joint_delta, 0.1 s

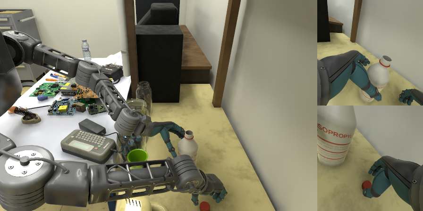R joints 71 35 -85 47 89 -39 -10, 740 -318 45, 0 0 -100, 94 33 0, 53, tips 15 13 124, 21 80 125, 4 82 125, -13 80 121. L joints 68 -8 -88 57 9 -71 150, 691 -154 138, 60 -48 -64, -63 -78 0, 96, tips 15 10 124, 21 -103 125, 4 -104 125, -13 -103 122. Torso joints 208. Camera 532 -710 670, 11 84 -53, 99 -13 0

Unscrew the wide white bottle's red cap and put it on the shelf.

R544582448648419553623498t500501500i500499500m500498500r500501500 L514578494656515423514500t500500500i500501501m500501500r500500500
